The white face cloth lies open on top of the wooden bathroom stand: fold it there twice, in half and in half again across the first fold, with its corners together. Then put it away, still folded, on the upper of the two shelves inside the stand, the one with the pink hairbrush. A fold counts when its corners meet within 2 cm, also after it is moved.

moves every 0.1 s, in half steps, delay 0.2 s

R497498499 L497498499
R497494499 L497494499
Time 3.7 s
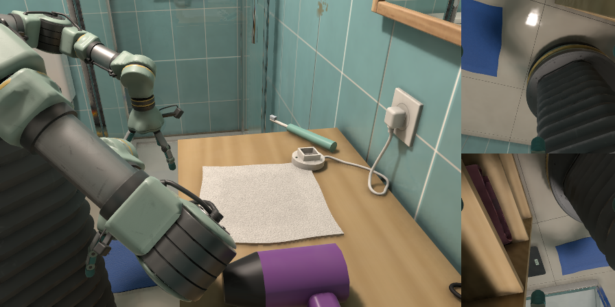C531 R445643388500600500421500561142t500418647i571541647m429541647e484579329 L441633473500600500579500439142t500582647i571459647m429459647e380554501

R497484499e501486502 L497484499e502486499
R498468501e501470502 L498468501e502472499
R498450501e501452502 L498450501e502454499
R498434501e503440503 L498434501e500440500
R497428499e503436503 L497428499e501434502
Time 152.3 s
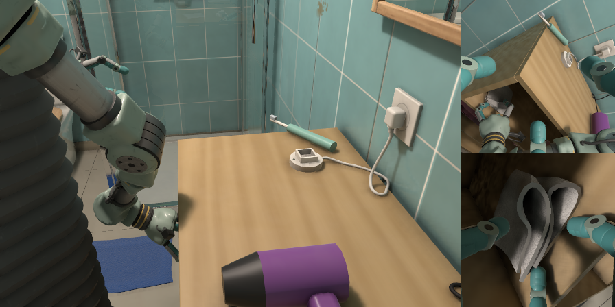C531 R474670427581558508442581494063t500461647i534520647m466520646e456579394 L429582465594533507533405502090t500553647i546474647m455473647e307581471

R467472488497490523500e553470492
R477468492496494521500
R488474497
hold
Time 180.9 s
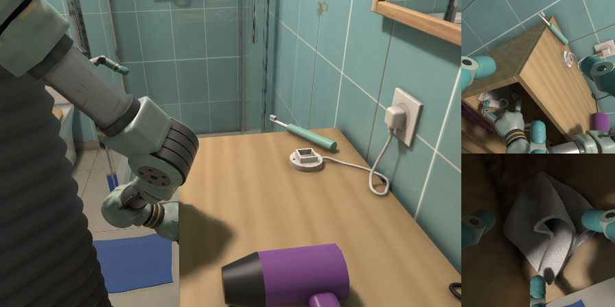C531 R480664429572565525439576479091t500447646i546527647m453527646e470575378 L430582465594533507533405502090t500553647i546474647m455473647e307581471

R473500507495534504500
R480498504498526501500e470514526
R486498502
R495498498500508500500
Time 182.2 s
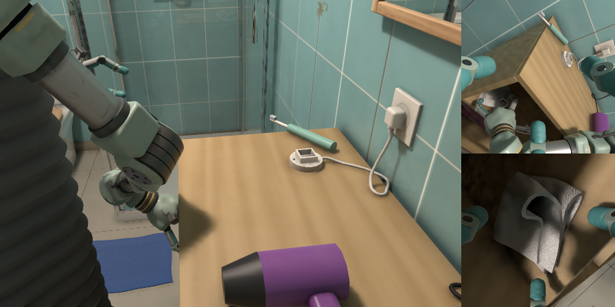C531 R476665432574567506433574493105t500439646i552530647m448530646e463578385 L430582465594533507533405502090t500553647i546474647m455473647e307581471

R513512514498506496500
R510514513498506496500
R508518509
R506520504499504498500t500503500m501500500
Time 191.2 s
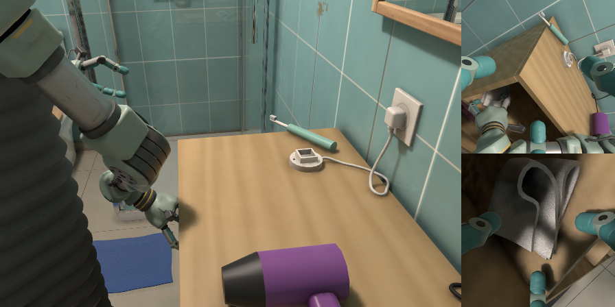C531 R474668434574568502433573490082t500451647i543525647m457525647e457581388 L430582465594533507533405502090t500553647i546474647m455473647e307581471

R506496493502506499500t500494500i505503500m495503500e504496505
R506496493502506499500t500497500
R506498493t500495500i505503500m495503500
R508498492504504498500
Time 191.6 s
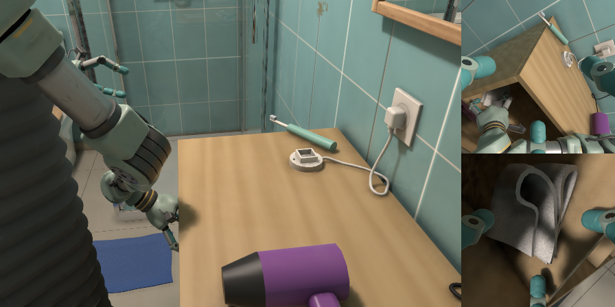C531 R475668433574567500433574493094t500445647i548528647m452528647e457581388 L430582465594533507533405502090t500553647i546474647m455473647e307581471

R508500492504504498500t500495500i504502500m496502500
R508498492504504498500t500497500
R508500492502504499500t500495500i504502500m496502500
R508498492502504499500t500498500m498501500
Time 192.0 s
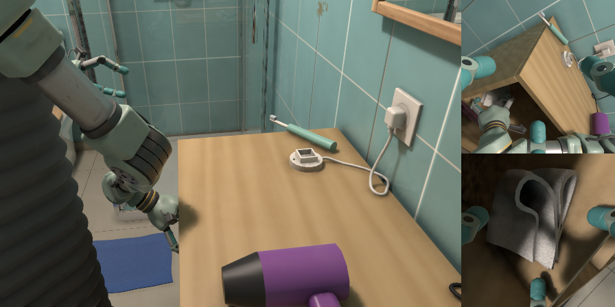C531 R476668432575567500433575496104t500440647i552530647m448530647e457581388 L430582465594533507533405502090t500553647i546474647m455473647e307581471

R508500492502504499500t500496500i504503500m496503500
R508498494t500497500i503502500
R507500495501504497500
R508500494
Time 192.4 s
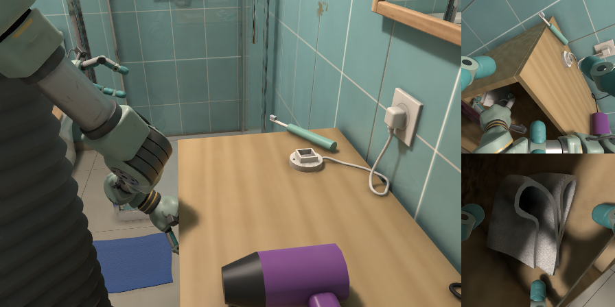C531 R477668431575566499434575497113t500435647i556533647m444532647e458581387 L430582465594533507533405502090t500553647i546474647m455473647e307581471

R507504495
R508508492499502498500
R507508491
R506506489
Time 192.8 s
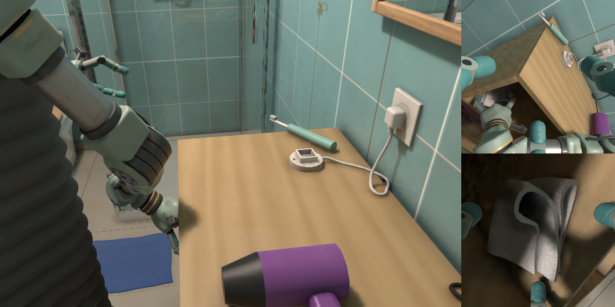C531 R479669431576565498434576498115t500434647i556533647m444533647e457581387 L430582465594533507533405502090t500553647i546474647m455473647e307581471

R506502484
R507500482m500501500
R508500479m501502500
R508500479
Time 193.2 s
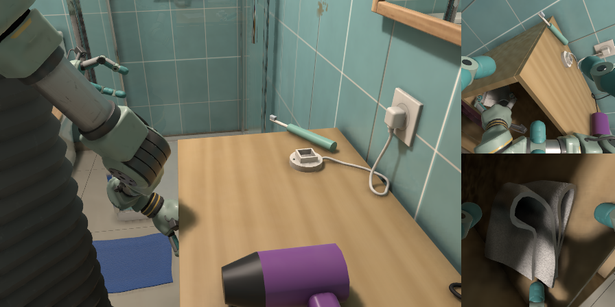C531 R479670429576565498435576499115t500434647i556533647m442531647e457581386 L429582465594533507533405502090t500553647i546474647m455473647e307581471

R508500479m502503500
R506500480
R507498482m503503500
R505498482m503504500
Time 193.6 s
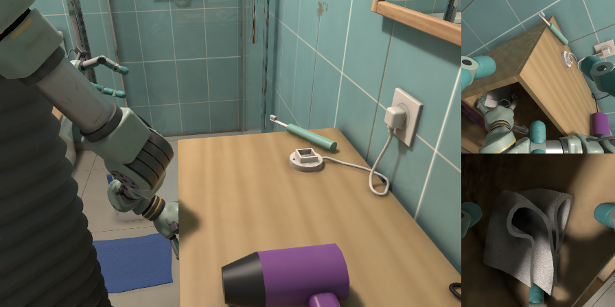C531 R481670426576565498435576499116t500434647i556533647m441531646e459581384 L429582465594533507533405502090t500553647i546474647m455473647e307581471

hold
R502500490m503504501
hold
Rm504504501
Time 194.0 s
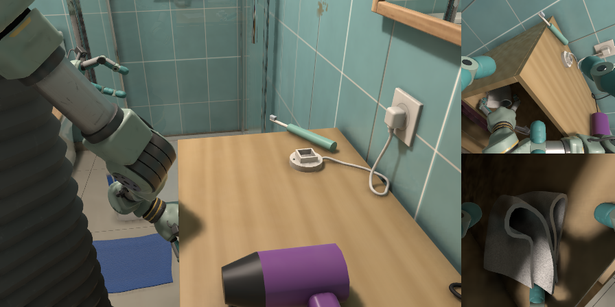C531 R481670425576565498435576499116t500434647i556533647m441532646e460581383 L430582465594533507533405502090t500553647i546474647m455473647e307581471

Rm504504500
hold
R501500497m505504500
R500496500
R499494507497502499500
R498494512
R496494515498504501500m503504500
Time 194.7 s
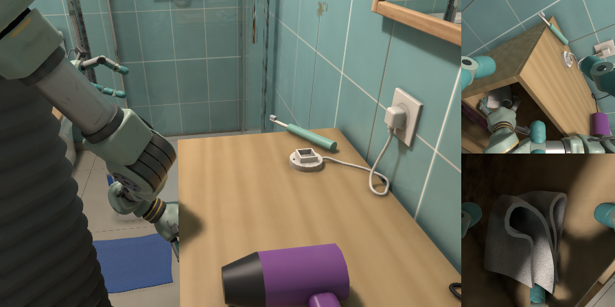C531 R481669425576565498435576499115t500434647i556533647m444533646e460581383 L430582465594533507533405502090t500553647i546474647m455473647e307581471

R496492517
R497490519499504498500m499503500
R502484521498504496500m498502500
R509480520498506496500m497499500
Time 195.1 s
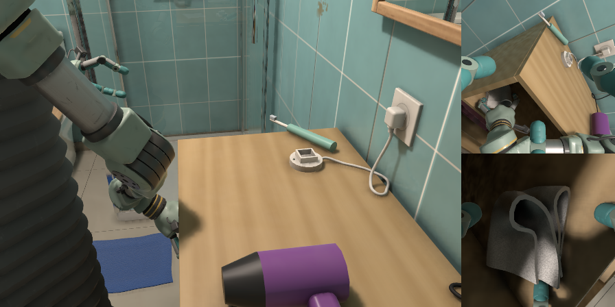C531 R481669428575565496434576500114t500434647i556533647m447536647e459581385 L430582465594533507533405502090t500553647i546474647m455473647e307581471

R512476517500508496500m497497500
R514478513500510496500
R512482508499510494500
R511484504499508494500m499499500
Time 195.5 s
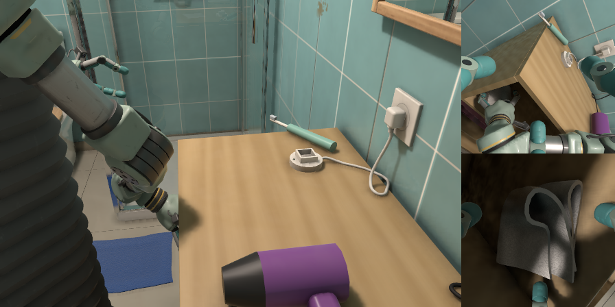C531 R482666430577564493436577502115t500434647i556533647m444534647e458580388 L430582465594533507533405502090t500553647i546474647m455473647e307581471

hold
hold
hold
hold
